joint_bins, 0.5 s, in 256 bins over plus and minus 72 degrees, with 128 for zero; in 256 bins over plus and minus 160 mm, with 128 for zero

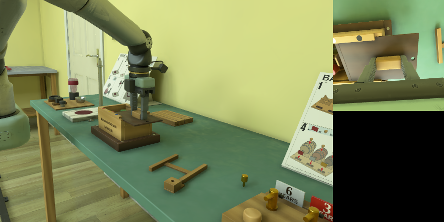R joints 86 58 77 115 116 -66 -160, 430 -235 112, 0 1 -100, 0 -100 -1, 49. Torso joints 520. Camera -11 -947 332, 60 77 -24, 79 -61 3

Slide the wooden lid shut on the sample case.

121 124 130 137 129 132 143 91 128
